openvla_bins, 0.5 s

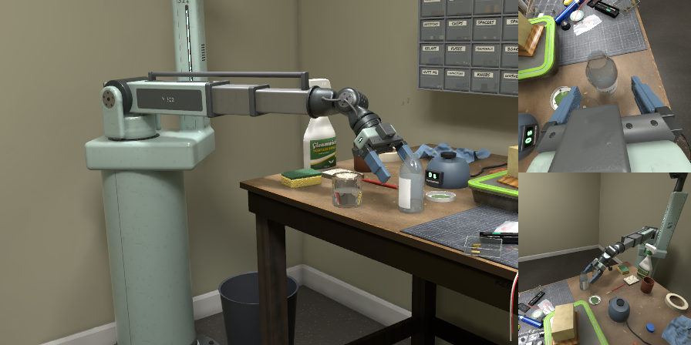R 323 0 1429, 45 78 -45, -82 16 -55, 94. Camera 421, -4 -97 -23

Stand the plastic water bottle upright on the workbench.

112 60 132 160 122 149 255
